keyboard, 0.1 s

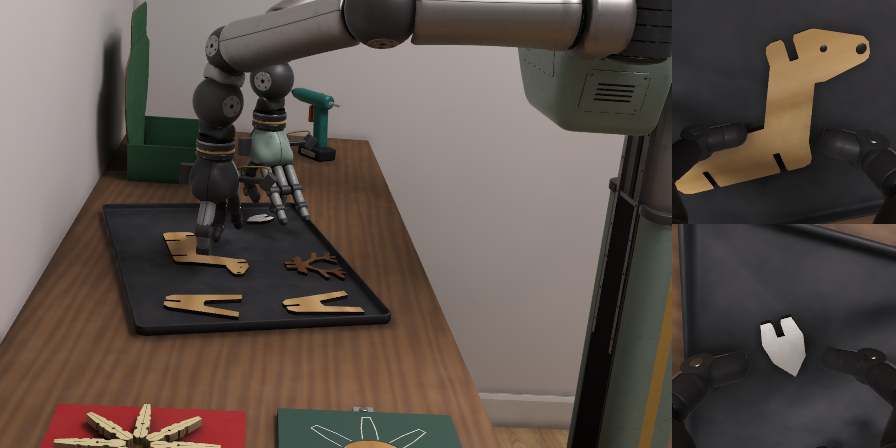R -86 523 1705, 0 100 1, 57 0 -82, 46, tips 0 -32 129, 23 101 130, 0 31 131, -23 101 130. L -154 525 1470, 0 100 0, -10 0 -99, 48, tips 0 34 129, 23 -101 131, 0 -32 130, -23 -101 131. Base. Camera 554, 3 30 95, 100 -8 0

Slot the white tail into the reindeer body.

R> f6 L> f4
